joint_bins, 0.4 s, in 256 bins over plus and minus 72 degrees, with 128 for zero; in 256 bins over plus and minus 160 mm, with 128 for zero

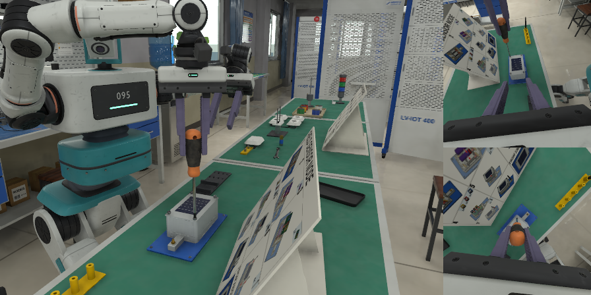R joints 128 15 -119 64 -50 93 84, 532 -124 229, 0 0 -100, -69 -72 0, 33. L joints 98 62 -73 116 -63 67 -17, 430 108 229, 20 -68 -71, -96 -29 0, 46. Torso joints 254. Base. Camera 959 -608 427, -57 77 -29, 81 59 1

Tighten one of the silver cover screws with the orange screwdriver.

134 124 116 128 138 123 209 1 128 128 128 128 128 128 128 92 128 128 128 128
